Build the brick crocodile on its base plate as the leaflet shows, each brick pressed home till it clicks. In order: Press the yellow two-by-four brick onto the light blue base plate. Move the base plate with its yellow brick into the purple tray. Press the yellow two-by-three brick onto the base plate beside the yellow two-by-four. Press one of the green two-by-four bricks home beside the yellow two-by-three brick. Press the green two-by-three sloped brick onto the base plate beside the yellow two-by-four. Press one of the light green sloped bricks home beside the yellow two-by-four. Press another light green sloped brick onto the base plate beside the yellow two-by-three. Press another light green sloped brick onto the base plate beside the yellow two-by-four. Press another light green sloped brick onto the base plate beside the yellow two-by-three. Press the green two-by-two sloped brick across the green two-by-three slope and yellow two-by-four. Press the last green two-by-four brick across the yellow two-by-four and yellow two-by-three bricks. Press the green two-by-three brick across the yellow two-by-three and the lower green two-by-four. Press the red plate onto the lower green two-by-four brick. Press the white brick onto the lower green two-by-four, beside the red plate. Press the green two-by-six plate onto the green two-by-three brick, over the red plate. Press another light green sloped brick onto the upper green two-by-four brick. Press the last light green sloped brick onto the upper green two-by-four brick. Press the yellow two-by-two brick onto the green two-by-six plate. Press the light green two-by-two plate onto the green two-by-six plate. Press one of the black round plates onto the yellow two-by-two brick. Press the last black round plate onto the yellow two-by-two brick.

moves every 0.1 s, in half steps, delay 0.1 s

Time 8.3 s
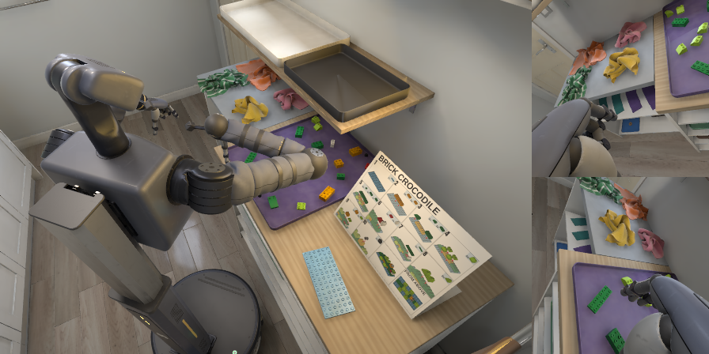C548 R448693463500600500514500599096t515488623i521606624m504606625r487607622l472604602e518665420 L380683490500600500448500414072t515512623i516394624m506456574r490460566l479461560e312692448

R499500499 B500500582
B500500580
B500500577
B500500573
B500500568
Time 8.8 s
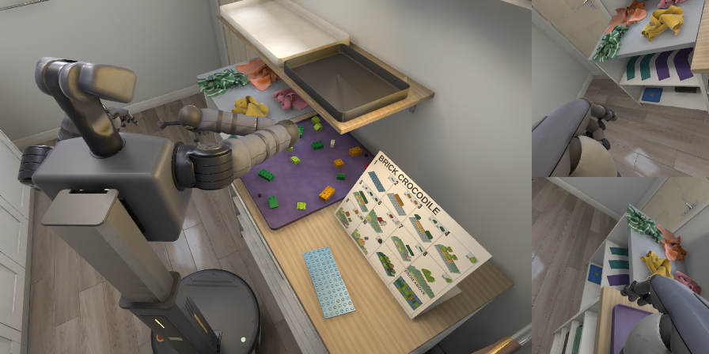C548 R417693473500600500484500599096t515488623i521606624m504606625r487607622l472604602e498665452 L345683479500600500476500403072t515512623i516394624m506456574r490460566l479461560e293692419

B500500563
B500500556
B500500549
R503500500 B500500541
B500500533
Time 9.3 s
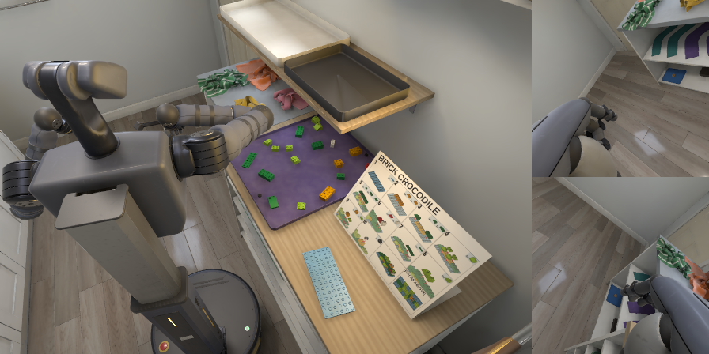C548 R396693475500600500465500594096t515488623i521606624m504606625r487607622l472604602e482665468 L324683466500600500496500400072t515512623i516394624m506456574r490460566l479461560e286692400

L503500500 B500500524
B500500514
R503500500500502500500 L503500503 B501500506
B510500501
R501500501 B525500499
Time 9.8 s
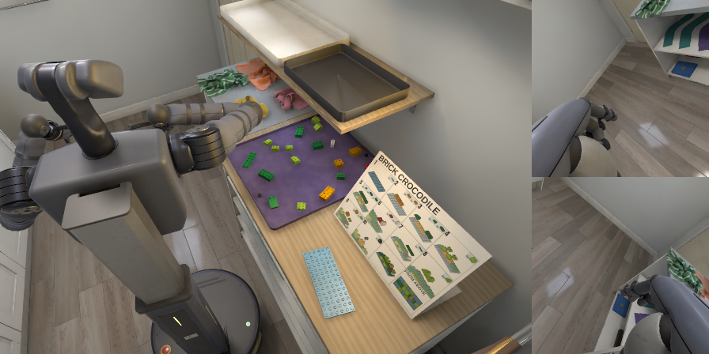C548 R388693474500600500458500591096t515488623i521606624m504606625r487607622l472604602e473665475 L316683460500600500504500400072t515512623i516394624m506456574r490460566l479461560e283692393

B539500499
B548500499
L497504508 B548500499
B540500500
B526500500
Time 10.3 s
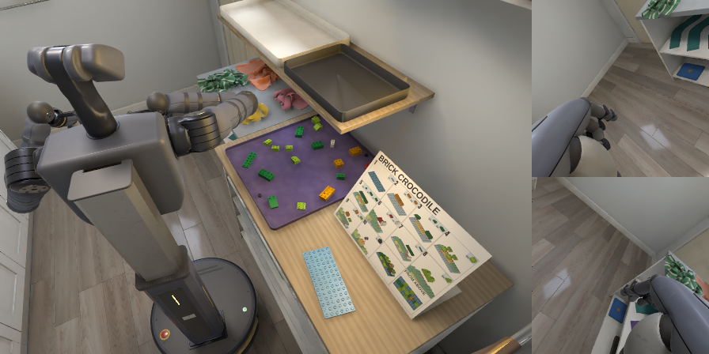C548 R382693497501600500459501591096t515488623i521606624m504606625r487607622l472604602e467665497 L310683483500600500503500400072t515512623i516394624m506456574r490460566l479461560e277692415

hold
B500500496
B498500492
B500500487
B500500482
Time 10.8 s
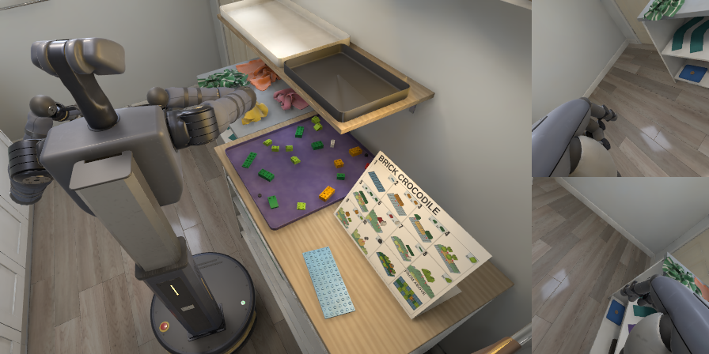C548 R383692499500600500460500592096t515488623i521606624m504606625r487607622l472604602e469665497 L311682486500600501502501400072t515512623i516394624m506456574r490460566l479461560e277692420

B500500477
B500500472
L503498497500502500500 B500500468
B500500464
R501500501 B500500459
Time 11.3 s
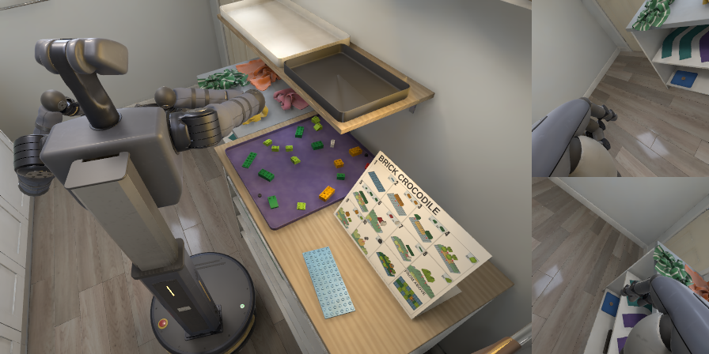C548 R393693500500600500469500595096t515488623i521606624m504606625r487607622l472604602e480665489 L321683494500600500491500400072t515512623i516394624m506456574r490460566l479461560e280692432

B500500455
R503500500 B500500451
L501498499 B500500447
B500500443
B500500440
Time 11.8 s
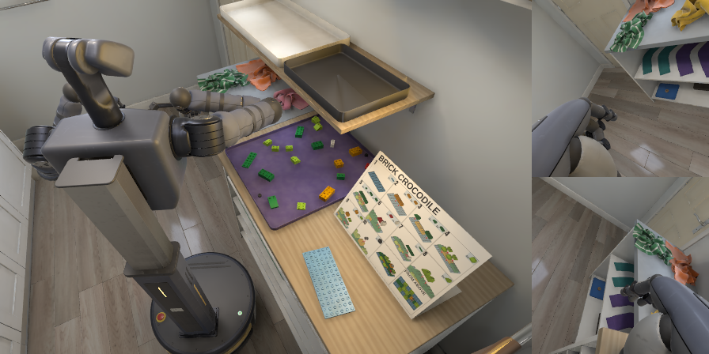C548 R413693498500600500487500599096t515488623i521606624m504606625r487607622l472604602e496665470 L340683506500600500473500404072t515512623i516394624m506456574r490460566l479461560e290692452

B500500437
B500500433
L501500499 B500500430
B500500427
B500500424
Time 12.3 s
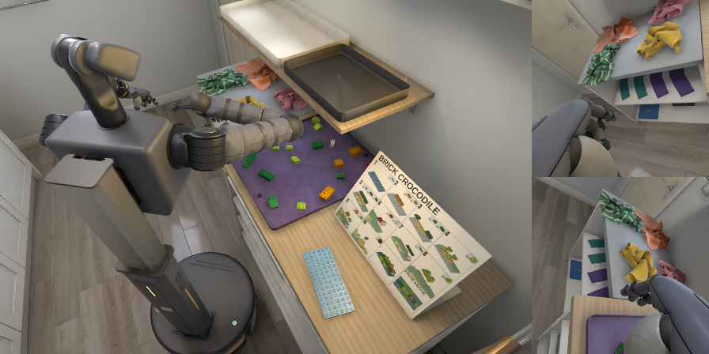C548 R435693491500600500509500600096t515488623i521606624m504606625r487607622l472604602e509665448 L366683515500600500453500412072t515512623i516394624m506456574r490460566l479461560e303692471

B500500422
B500500420
L501498499 B500500418
B500500416
B500500415
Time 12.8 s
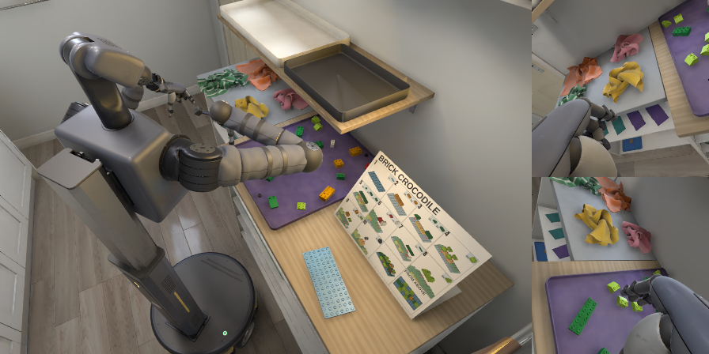C548 R464693472500600500540500591096t515488623i521606624m504606625r487607622l472604602e521665403 L406683516500600500427500432072t515512623i516394624m506456574r490460566l479461560e336692498

B500500414
B500500413
R500500497 B500500412
B500500412
B500500412
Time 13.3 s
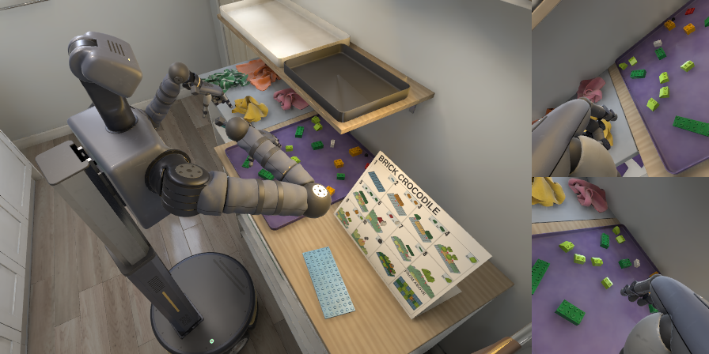C548 R485693445500600500567500574096t515488623i521606624m504606625r487607622l472604602e517665361 L445683505500600500409500459072t515512623i516394624m506456574r490460566l479461560e373692510

B500500412
B500500412
B500500412
B500500413
B500500415
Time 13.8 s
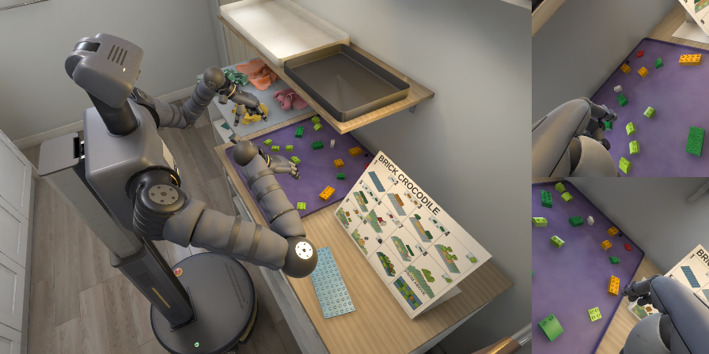C548 R497693412500600500588500548096t515488623i521606624m504606625r487607622l472604602e500665322 L478683482500600500400500490072t515512623i516394624m506456574r490460566l479461560e411692510

B500500417
B500500419
B500500421
B500500423
B500500425
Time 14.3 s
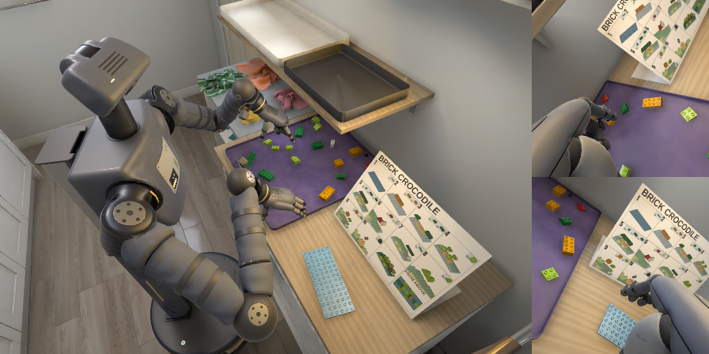C548 R498693382500600500597500522096t515488623i521606624m504606625r487607622l472604602e479665298 L499683455500600500402500518072t515512623i516394624m506456574r490460566l479461560e439692502

B500500428
B500500431
B500500434
R500500503 B500500437
B500500441
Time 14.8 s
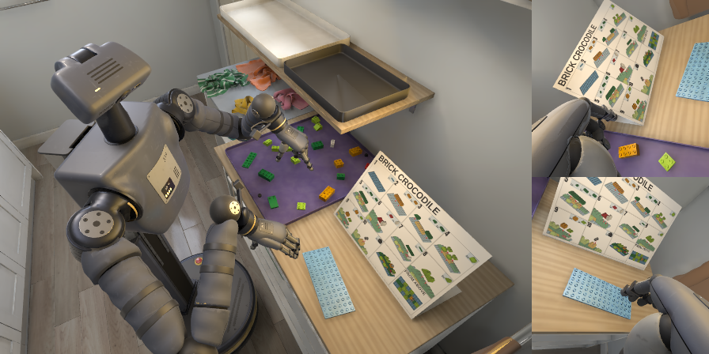C548 R490693352500600500600500493096t515488623i521606624m504606625r487607622l472604602e446665276 L512683422500600500411500545072t515512623i516394624m506456574r490460566l479461560e470692482

L500500503 B500500445
R500498500 B500500449
B500500453
B500500457
B500500461
